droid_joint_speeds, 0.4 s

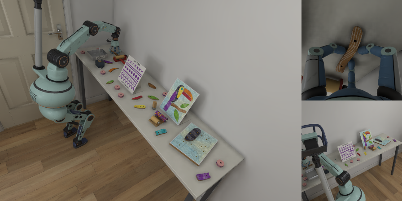R joints -11 48 53 -2 68 21, 625 120 -1, 0 0 -100, 99 -17 0, 35, tips 0 -25 133, 22 13 132, -23 12 132. Torso joints 158. Base. Camera -633 -1353 981, 63 45 -63, 67 -73 15

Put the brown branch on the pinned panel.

[0.00, -0.02, 0.00, 0.00, 0.01, 0.00, 0.78, 0.000, 0.008, 0.000, -0.006, -0.003, -0.001, 0.009, -0.003, -0.001, 0.000, 0.000, 0.000, 0.000]
